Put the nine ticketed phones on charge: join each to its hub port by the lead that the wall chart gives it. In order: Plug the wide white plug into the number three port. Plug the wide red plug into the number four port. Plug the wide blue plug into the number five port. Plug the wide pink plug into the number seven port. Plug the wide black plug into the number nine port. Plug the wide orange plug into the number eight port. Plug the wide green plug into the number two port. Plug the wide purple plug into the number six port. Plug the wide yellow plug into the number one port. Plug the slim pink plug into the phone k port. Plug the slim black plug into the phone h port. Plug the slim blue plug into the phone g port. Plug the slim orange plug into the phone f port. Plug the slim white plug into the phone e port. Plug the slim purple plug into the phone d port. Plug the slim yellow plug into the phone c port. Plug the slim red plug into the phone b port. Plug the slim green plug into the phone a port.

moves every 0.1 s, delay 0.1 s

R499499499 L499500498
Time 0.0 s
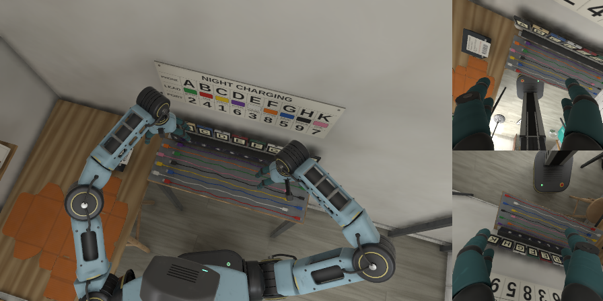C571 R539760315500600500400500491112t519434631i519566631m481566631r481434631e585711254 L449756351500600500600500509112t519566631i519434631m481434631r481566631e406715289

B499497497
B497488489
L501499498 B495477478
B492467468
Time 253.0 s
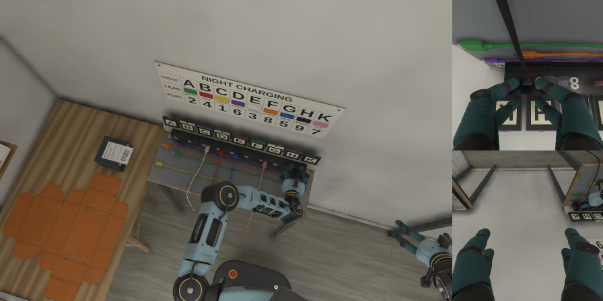C571 R636749271515582555404500527112t519434631i519566631m481566631r481434631e655759195 L566829341523550584404499527025t519520631i519480631m481480631r481521631e492757299

L489480484
L479475482496496500500e485479505
L467474482494493501500
L454475484491488501500
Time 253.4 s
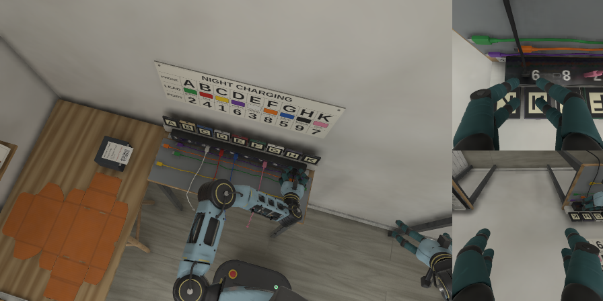C571 R636749271515582555404500527112t519434631i519566631m481566631r481434631e655759195 L563824337522551583403500525025t519520631i519480631m481480631r481521631e488753300

L444477487489485502500t500496500i500505500m500504500r500494499
L437481493489484501500e456480502
L434485500489483501500i500505500m500504500
L432491507491483500500t500496500i500505500m500504500r500495500
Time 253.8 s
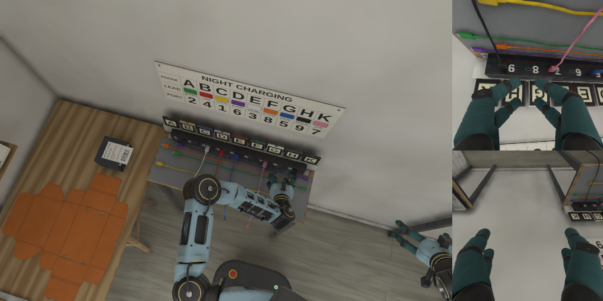C571 R636749271515582555404500527112t519434631i519566631m481566631r481434631e655759195 L548817333510560579401501512019t519518631i519483631m481482631r481517631e477746302

L431495513492483499500t500496500i500505500m500504500r500496500
L430499517493483499500i500505500m500504500r500496500e449493491
L430500519493484498500t500496500i500504500m500504500r500496500
L430501520494484498500t500496500m500504500
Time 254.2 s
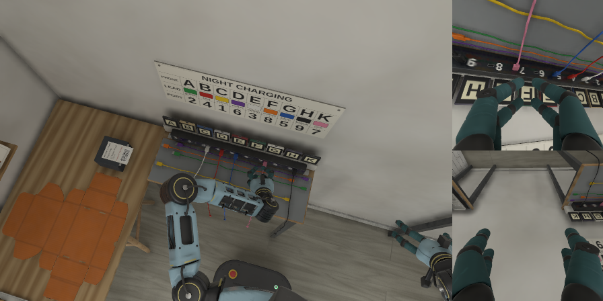C571 R636749271515582555404500527112t519434631i519566631m481566631r481434631e655759195 L529815335499567575400502497011t519514631i519487631m481486631r481513631e460742300

L430501519494484498500t500495498i500509496m500508497r500492497
L431501519494484499500t500498500i500501500m500502500r500499500
L431500519494484499500t500494498i500511496m500510496r500490496
L431500520494484499500t500502501i500497501m500497501r500502501e460508476
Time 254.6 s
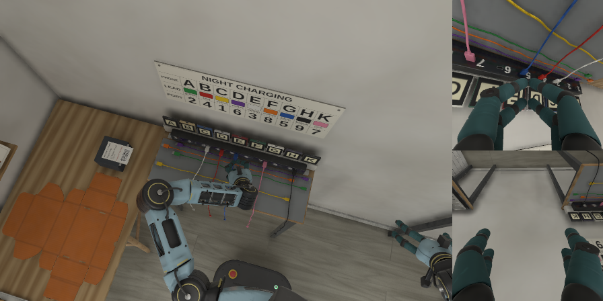C571 R636749271515582555404500527112t519434631i519566631m481566631r481434631e655759195 L504815343487572568403503478000t519509630i519494629m481492629r481507630e443742295

L431500520494484498500t500496498i500507497m500507497r500492497e461508474
L431501520494484498500t500502502i500496502m500497502r500503502e466507475
L431500520495484498500t500501501e472505477
L430501520495484499500e476503479
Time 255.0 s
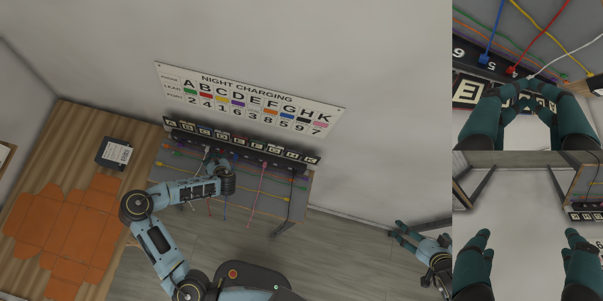C571 R636749271515582555404500527112t519434631i519566631m481566631r481434631e655759195 L482816349477577559408503461000t519508630i519494629m481493630r481506630e430744287

L431501520495484499500e482504483
L432501520495485499500i500499500r500501500e486503486
L435504521495486499500e491501490
L440509525496488499500
